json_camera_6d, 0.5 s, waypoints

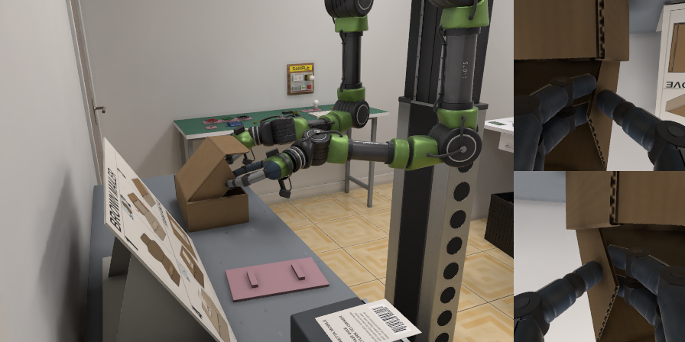R -133 -34 1163, -75 48 -45, 63 33 -71, 0, tips 0 -5 143, 12 12 148, -12 8 145. L -61 28 981, -94 33 6, 2 22 -98, 0, tips 0 6 144, 12 -11 148, -12 -7 145. Base. Camera 1376, -4 -95 -32
{"right": {"position": [-0.133, -0.034, 1.163], "rotation": [0.196, 0.813, 0.547, 0.627, 0.325, -0.708], "gripper": 0.000, "thumb": [0.000, -0.005, 0.143], "index": [0.012, 0.012, 0.148], "middle": [-0.012, 0.008, 0.145]}, "left": {"position": [-0.061, 0.028, 0.981], "rotation": [0.333, 0.919, 0.209, 0.018, 0.215, -0.976], "gripper": 0.000, "thumb": [0.000, 0.006, 0.144], "index": [0.012, -0.011, 0.148], "middle": [-0.012, -0.007, 0.145]}, "base": [0.000, 0.000, 0.000]}

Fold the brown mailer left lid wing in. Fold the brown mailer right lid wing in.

{"right": {"position": [-0.132, -0.028, 1.166], "rotation": [0.197, 0.809, 0.553, 0.632, 0.326, -0.703], "gripper": 0.000, "thumb": [0.000, 0.005, 0.140], "index": [0.012, -0.008, 0.137], "middle": [-0.012, 0.002, 0.143]}, "left": {"position": [-0.061, 0.031, 0.983], "rotation": [0.333, 0.921, 0.203, 0.014, 0.210, -0.978], "gripper": 0.000, "thumb": [0.000, -0.007, 0.139], "index": [0.012, 0.008, 0.138], "middle": [-0.012, -0.002, 0.142]}, "base": [0.000, 0.000, 0.000]}
